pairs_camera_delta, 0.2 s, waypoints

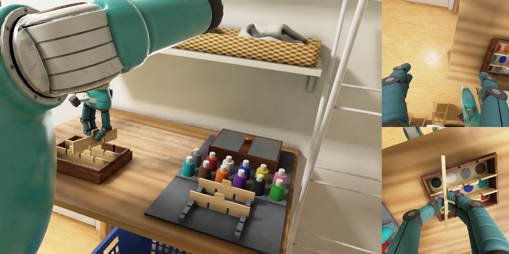R -271 24 889, -16 91 39, -81 -34 48, 0, tips 0 -9 145, 12 7 147, -12 7 146. L -602 -141 976, -9 92 38, 96 18 -22, 126, tips 0 75 145, 12 -74 147, -12 -74 147. Base. Camera 498, 8 -92 -38

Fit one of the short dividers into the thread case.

R: position x=-70 y=-21 z=+45 rotation rx=+0.8 ry=-8.5 rz=-3.0 thumb thumb_x=+0 thumb_y=+24 thumb_z=-14 index index_x=+0 index_y=-19 index_z=-10 middle middle_x=+0 middle_y=-18 middle_z=-9 | L: position x=+0 y=+0 z=+0 rotation rx=-0.2 ry=+0.1 rz=-0.3 | base forward=+0 left=+0 turn_left=+0.0
